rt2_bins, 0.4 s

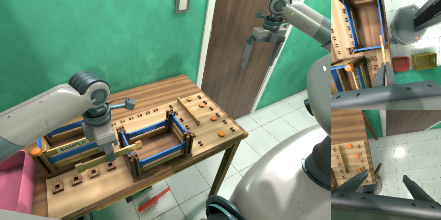R 506 -499 264, 0 0 -100, -37 -93 0, 128. L 441 260 196, 0 1 -100, -100 9 0, 6. Camera 61 303 713, 62 -40 -68, -54 -84 1

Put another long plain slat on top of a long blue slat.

0 128 128 128 128 128 128 0 119 55 129 128 128 128 255
